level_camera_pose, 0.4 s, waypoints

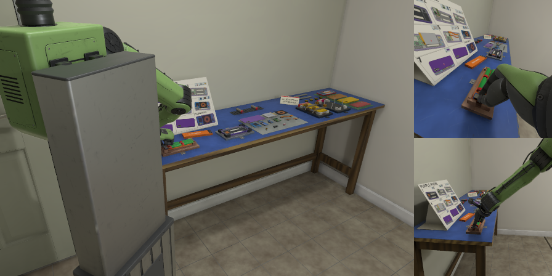R -207 674 1315, -14 90 41, 84 -11 53, 0, tips 15 40 124, 16 55 125, 7 44 74, -10 40 66. Base. Camera 722, 0 44 90, 100 -1 0
R448668579486590541584489553000t500500500i500500500m500500500r500500500 B500500500

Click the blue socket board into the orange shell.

R448669579486590541584489552000t501510497i502489497m500500497r500500497
